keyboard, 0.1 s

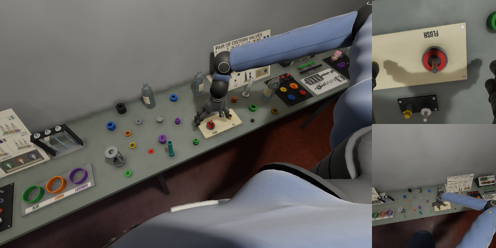R 140 802 554, 0 100 4, -97 1 -24, 152, tips 0 -91 177, 15 90 178, -15 90 178. Base. Head -21 57. Camera 890, 0 84 54, 100 0 0

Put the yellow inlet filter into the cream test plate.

> w1 x12 thumb 0 6 0 index 0 -6 0 middle 0 -6 0
